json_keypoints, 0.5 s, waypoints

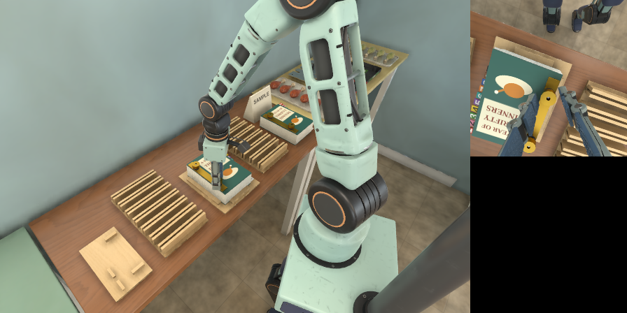R 365 -147 92, 1 -1 -100, -24 97 -1, 40. Base. Camera 122 378 744, 24 -68 -69, -93 -36 2
{"arm": {"points": [363.6, -146.1, 212.0, 372.1, -176.2, 92.3, 357.6, -118.2, 91.7]}, "base": [0.0, 0.0, 0.000]}

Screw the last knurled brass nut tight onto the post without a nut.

{"arm": {"points": [362.7, -145.8, 210.4, 392.8, -152.6, 90.6, 334.3, -140.1, 90.2]}, "base": [0.1, 0.2, 0.000]}
